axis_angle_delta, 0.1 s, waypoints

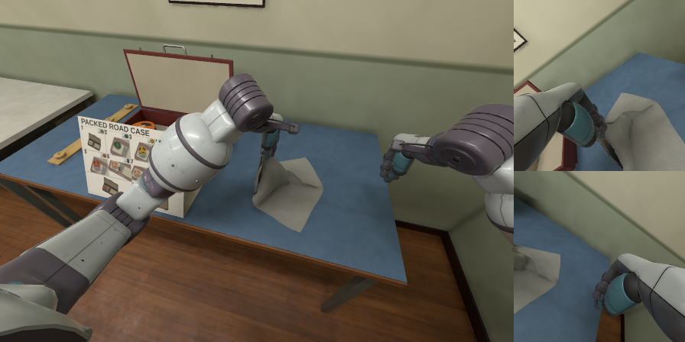R 627 -238 245, 3 -1 -100, 100 -6 3, 0, tips 20 52 152, 30 65 154, 6 64 154. L 643 99 241, 2 0 -100, -100 6 -2, 0, tips 20 -49 153, 30 -58 153, 3 -59 154. Base. Head 15 48. Camera 182 18 660, 65 17 -74, 25 -97 0

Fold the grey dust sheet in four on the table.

right position: 0.1 0.1 -0.1; rotation: 0.36 0.41 -0.84 0.7; thumb: 0.1 0.2 -0.1; index: 0.0 -0.2 0.0; middle: 0.0 -0.1 0.0
left position: 0.1 0.1 -0.1; rotation: 0.18 0.26 -0.95 0.7; thumb: 0.6 -3.4 -1.6; index: -0.2 2.1 -1.1; middle: 0.3 1.1 -0.6
base: 0.0 0.0 0.0
head: -0.2 0.0
